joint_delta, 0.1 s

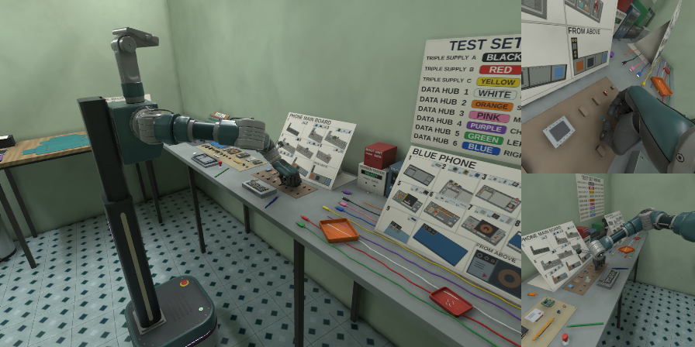R joints 86 50 -111 98 -131 88 -52, 561 -306 3, 5 -3 -100, 35 -93 5, 3, tips 18 34 106, 18 60 108, 6 43 74, -10 40 66, -21 39 60. Torso joints 694. Base. Camera -192 -1189 565, 51 76 -39, 82 -58 -5

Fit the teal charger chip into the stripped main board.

R493479510473521522526499t500501500i500499500m500500500r500500500l500500500 B500500500
